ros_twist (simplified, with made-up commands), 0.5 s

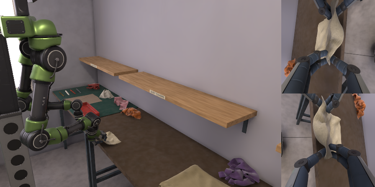R 376 -72 830, 63 34 -70, 75 -1 66, 2, tips 0 -9 144, 12 9 145, -12 10 146. L 378 50 832, 63 -34 -69, -74 0 -67, 0, tips 0 7 145, 12 -9 147, -12 -7 146. Base. Camera -125 -1279 1607, 52 78 -33, 83 -56 0

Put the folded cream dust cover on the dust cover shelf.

right_twist: {linear: {x: 0.006, y: -0.001, z: 0.041}, angular: {x: -0.01, y: -0.18, z: 0.00}}
right_gripper: {position: 0.000}
right_thumb: {thumb_x: 0.000, thumb_y: 0.000, thumb_z: 0.000}
right_index: {index_x: 0.000, index_y: 0.000, index_z: 0.000}
right_middle: {middle_x: 0.000, middle_y: 0.000, middle_z: 0.000}
left_twist: {linear: {x: 0.006, y: 0.002, z: 0.040}, angular: {x: 0.00, y: -0.16, z: 0.00}}
left_gripper: {position: 0.000}
left_thumb: {thumb_x: 0.000, thumb_y: 0.000, thumb_z: 0.000}
left_index: {index_x: 0.000, index_y: 0.000, index_z: 0.000}
left_middle: {middle_x: 0.000, middle_y: 0.000, middle_z: 0.000}
cmd_vel: {linear: {x: 0.000, y: 0.000}, angular: {z: 0.000}}
